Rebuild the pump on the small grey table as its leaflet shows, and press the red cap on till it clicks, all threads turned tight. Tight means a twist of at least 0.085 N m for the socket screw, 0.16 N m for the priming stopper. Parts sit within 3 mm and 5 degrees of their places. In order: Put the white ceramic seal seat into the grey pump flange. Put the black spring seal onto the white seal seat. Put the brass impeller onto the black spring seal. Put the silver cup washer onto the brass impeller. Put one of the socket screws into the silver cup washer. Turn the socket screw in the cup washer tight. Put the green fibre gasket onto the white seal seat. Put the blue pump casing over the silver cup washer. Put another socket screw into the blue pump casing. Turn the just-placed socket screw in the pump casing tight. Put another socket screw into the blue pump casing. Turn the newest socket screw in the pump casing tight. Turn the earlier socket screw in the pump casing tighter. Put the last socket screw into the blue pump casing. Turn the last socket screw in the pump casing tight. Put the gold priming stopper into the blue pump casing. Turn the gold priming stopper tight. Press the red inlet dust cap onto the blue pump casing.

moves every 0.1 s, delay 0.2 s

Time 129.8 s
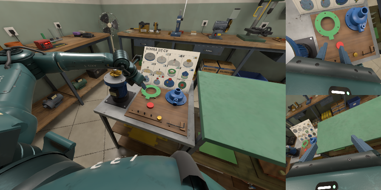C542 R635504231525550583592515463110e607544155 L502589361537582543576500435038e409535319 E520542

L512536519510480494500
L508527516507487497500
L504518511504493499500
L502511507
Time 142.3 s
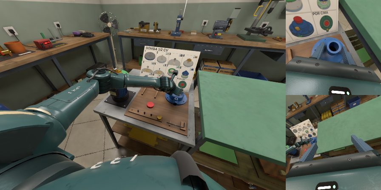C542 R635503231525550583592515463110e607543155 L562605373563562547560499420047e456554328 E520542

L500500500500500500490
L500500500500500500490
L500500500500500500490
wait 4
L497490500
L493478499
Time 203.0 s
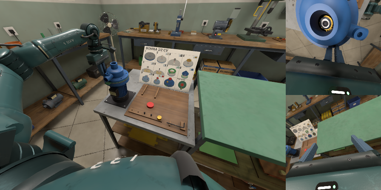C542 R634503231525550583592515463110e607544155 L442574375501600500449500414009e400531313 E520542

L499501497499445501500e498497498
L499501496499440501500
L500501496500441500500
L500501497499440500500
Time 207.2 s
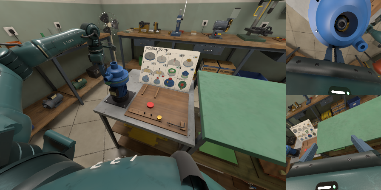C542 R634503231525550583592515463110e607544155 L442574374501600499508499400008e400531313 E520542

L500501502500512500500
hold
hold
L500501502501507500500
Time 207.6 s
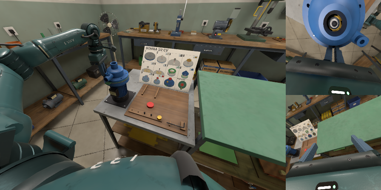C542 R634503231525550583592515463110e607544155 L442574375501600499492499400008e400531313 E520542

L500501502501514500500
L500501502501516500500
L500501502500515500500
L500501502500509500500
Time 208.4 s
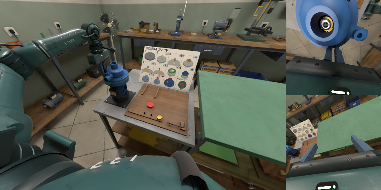C542 R634503231525550583592515463110e607544155 L442574375501600499469500405009e400531313 E520542

L500501502501507500500
L500501502500513500500
L501501502500516500500
L501501502501515500500
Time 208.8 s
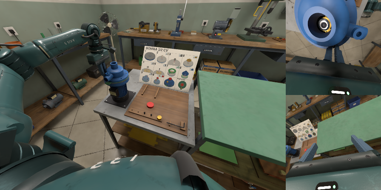C542 R634503231525550583592515463110e607544155 L442574375501600499459500409009e400531313 E520542

L501501502501509499500
hold
L501501501500501500500
hold
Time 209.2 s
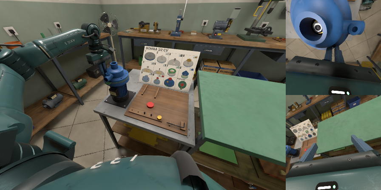C542 R634503231525550583592515463110e607544155 L442574375501600499447500415009e400531313 E520542

L500500500
hold
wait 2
L500500501500499500510
L500500501500499500505
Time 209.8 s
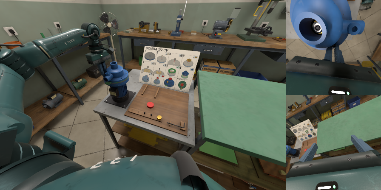C542 R634503231525550583592515463110e607544155 L442574375501600499446500416009e400531313 E520542

hold
hold
L500500499500499500500
L500501499500486500500
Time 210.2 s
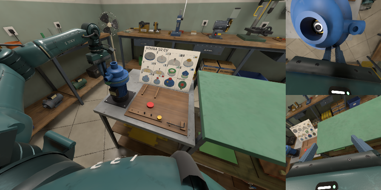C542 R634503231525550583592515463110e607544155 L442574375501600499447500415014e401531313 E520542

L500501500500468500500
L500501499500458500500
L500501498500456500500
L499501498499456500500
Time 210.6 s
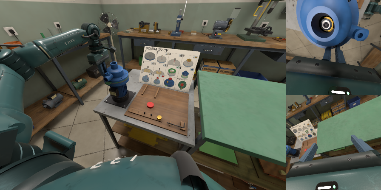C542 R634503231525550583592515463110e607544155 L442574375501600500485500401014e400531313 E520542

L499501499499456500500
L500501499500456500500
L501501498500457501486e500497500
L500501499499470500500
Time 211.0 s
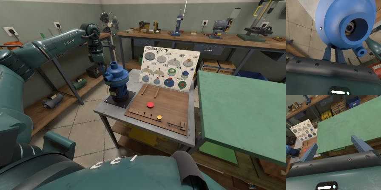C542 R634503231525550583592515463110e607544155 L443574374501600500549500413014e400532313 E520542

L500501500499489500500
hold
hold
hold
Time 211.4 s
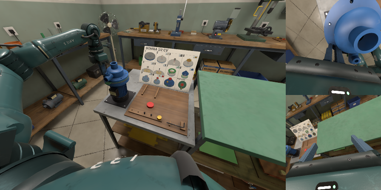C542 R634503231525550583592515463110e607544155 L443574374501600499571499429009e400531313 E520542

L499501501501515500500
L499501502501531500500
L499501502500536500500
L500500500500486500500
hold
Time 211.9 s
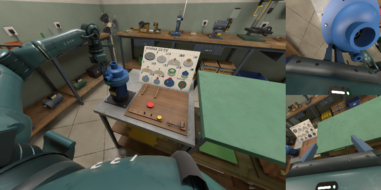C542 R634503231525550583592515463110e607544155 L443574374501600500548499412009e400531313 E520542

hold
L500500500500500500500
hold
L499500501500504500500
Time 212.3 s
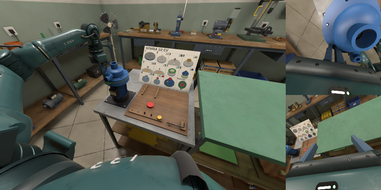C542 R634503231525550583592515463110e607544155 L443574374501600500564499423009e400532313 E520542

L499500501500510500500
L498501501500515500500
L498501501500516500500
L499501501500512500500
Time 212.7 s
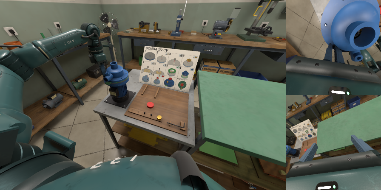C542 R634503231525550583592515463110e607544155 L443574374501600500553499415009e400532313 E520542

L499501501500506501500
hold
hold
L499501501501507500500
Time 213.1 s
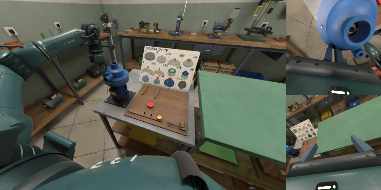C542 R634503231525550583592515463110e607544155 L443574374501600499543499410009e400532313 E520542

L499501501501514500500
L499501502500516500500
L499501502500515500500
L499501501500509500500
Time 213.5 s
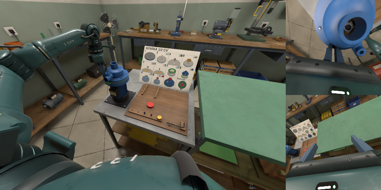C542 R634503231525550583592515463110e607544155 L442574374501600500528499404009e400532313 E520542

hold
hold
L499501501500507500500
L499501502500513500500
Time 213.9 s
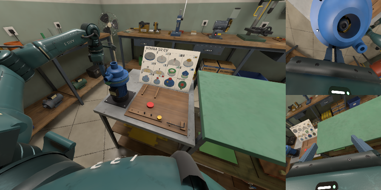C542 R634503231525550583592515463110e607544155 L442574374501600500520499402008e400532313 E520542

L499501502501516500500
L499501502501515500500
L499501502500509500500e500495499
L499501501500503501500
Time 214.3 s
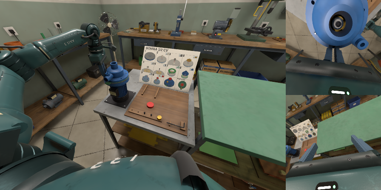C542 R634503231525550583592515463110e607544155 L442574374501600500501500400008e400532313 E520542

hold
hold
L499501502500507500500
L499501502500514500500
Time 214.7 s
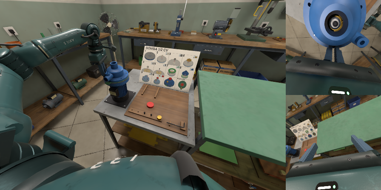C542 R635503231525550583592515463110e607543155 L442573374501600500496500400008e400531313 E520542

L500501502501516500500
L500501502501515500500
L500501502500510500500
hold
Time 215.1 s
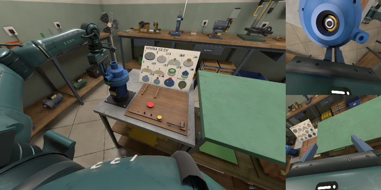C542 R634503231525550583592515463110e607543155 L442573375501600500475500403009e400531313 E520542

hold
L500501501501507500500
L500501502501514500500
L501501502500516500500
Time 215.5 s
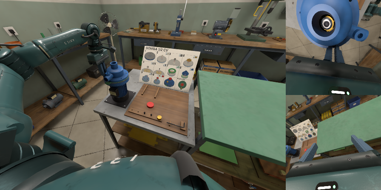C542 R634503231525550583592515463110e607543155 L442573375501600500468500405009e400531313 E520542

L501501501500515500500
L501501501500510500500
hold
hold
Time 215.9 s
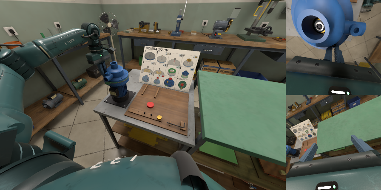C542 R634503231525550583592515463110e607543155 L442573375501600500450500414009e400531313 E520542

L500501501500504500500
L500501501500507500500
L501501501500508500500
L501501501501508500500
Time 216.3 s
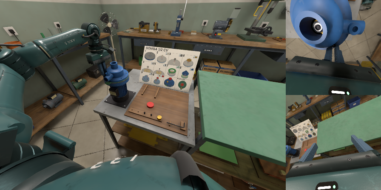C542 R634503231525550583592515463110e607543155 L442573375500600499445500417009e401531313 E520542

L500501501501506499500
L500501501500502499500
hold
hold
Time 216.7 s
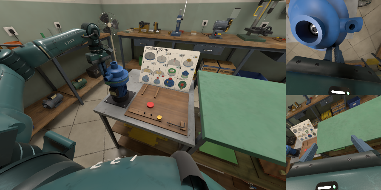C542 R634503231525550583592515463110e607543155 L442573375501600500438501421009e400531313 E520542

L500500501500500500510
L500500501500500500505
hold
hold
L500500499500489501500
